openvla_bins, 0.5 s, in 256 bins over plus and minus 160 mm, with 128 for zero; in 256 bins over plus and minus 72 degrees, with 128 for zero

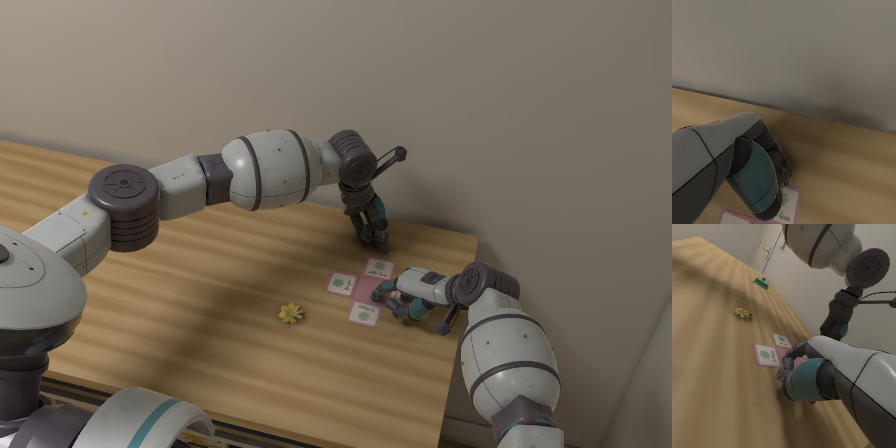R 143 187 1601, -13 63 76, -63 -65 43, 0, tips 44 96 117, 40 136 150, 7 49 80. L 97 50 1726, 39 89 22, 32 9 -94, 0, tips 30 -55 100, 27 -56 152, 8 -54 93. Base. Camera 2055, 3 -72 -69

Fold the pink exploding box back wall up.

128 128 129 128 128 128 0 128 128 128 128 128 127 128 128 128 125 135 120 127 128 128 0 128 128 128 128 127 128 128 128 128 128 128 128
